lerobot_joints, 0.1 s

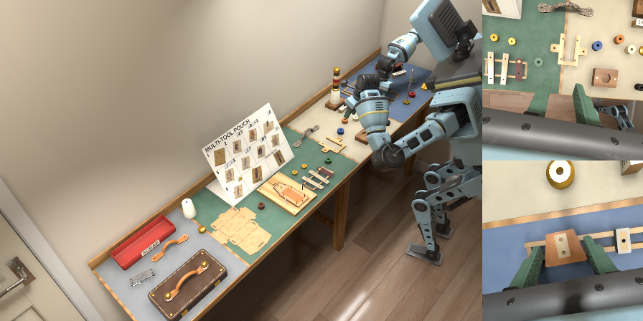R joints 123 40 -114 109 -86 49 -17, 480 -117 826, 4 35 -93, 99 -14 -1, 61. L joints 91 66 -27 122 -91 110 29, 448 350 1073, 34 -11 -93, -33 -95 0, 33. Torso joints 391. Base. Camera -64 1762 2213, 46 -56 -68, -83 -55 -11
{"right_j1.pos": 122.6, "right_j2.pos": 40.2, "right_j3.pos": -113.7, "right_j4.pos": 108.7, "right_j5.pos": -86.3, "right_j6.pos": 49.4, "right_j7.pos": -17.4, "right_grip.pos": 56, "left_j1.pos": 90.5, "left_j2.pos": 65.8, "left_j3.pos": -27.2, "left_j4.pos": 121.8, "left_j5.pos": -91.4, "left_j6.pos": 109.6, "left_j7.pos": 28.6, "left_grip.pos": 30, "t1.pos": 391.0, "forward.pos": 0.0, "left.pos": 0.0, "turn_left.pos": 0.0}

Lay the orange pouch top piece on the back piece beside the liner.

{"right_j1.pos": 122.6, "right_j2.pos": 40.2, "right_j3.pos": -113.7, "right_j4.pos": 108.7, "right_j5.pos": -86.3, "right_j6.pos": 49.4, "right_j7.pos": -17.4, "right_grip.pos": 48, "left_j1.pos": 90.6, "left_j2.pos": 65.7, "left_j3.pos": -27.2, "left_j4.pos": 121.8, "left_j5.pos": -91.4, "left_j6.pos": 109.6, "left_j7.pos": 28.6, "left_grip.pos": 30, "t1.pos": 391.0, "forward.pos": 0.0, "left.pos": 0.2, "turn_left.pos": 0.0}
